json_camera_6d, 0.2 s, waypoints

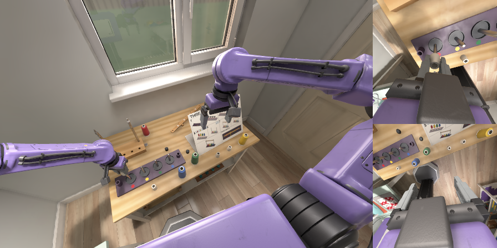R 113 -9 475, 0 66 76, 95 -24 20, 94. L -326 241 635, 0 66 76, 100 3 -2, 26. Base. Camera 782, 0 -65 -76
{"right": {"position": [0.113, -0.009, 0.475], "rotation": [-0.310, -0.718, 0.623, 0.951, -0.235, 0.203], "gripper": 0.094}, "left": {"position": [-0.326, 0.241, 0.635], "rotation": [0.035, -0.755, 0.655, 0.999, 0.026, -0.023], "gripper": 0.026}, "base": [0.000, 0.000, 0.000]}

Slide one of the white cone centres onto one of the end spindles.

{"right": {"position": [0.113, -0.009, 0.475], "rotation": [-0.310, -0.718, 0.623, 0.951, -0.235, 0.203], "gripper": 0.094}, "left": {"position": [-0.325, 0.247, 0.642], "rotation": [0.035, -0.755, 0.655, 0.999, 0.027, -0.023], "gripper": 0.021}, "base": [0.000, 0.000, 0.000]}
